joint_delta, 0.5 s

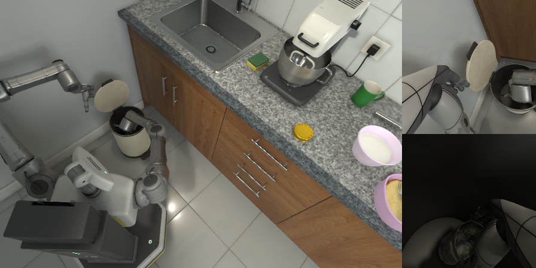R joints 70 11 -88 47 -126 56 -99, 681 37 151, -17 8 -98, 95 -26 -18, 71, tips 12 10 134, 25 95 135, 7 98 135, -11 93 131. L joints 125 67 -105 101 -76 73 -115, 564 167 659, -24 -5 -97, -95 -18 24, 104, tips 9 10 133, 25 -112 135, 6 -113 135, -11 -113 132. Torso joints 184. Camera -235 -359 1744, 50 -7 -86, 1 -100 8

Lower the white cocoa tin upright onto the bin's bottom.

R493490499481498491495485t500526497i499483499m500492500r501497500 Lt500500500
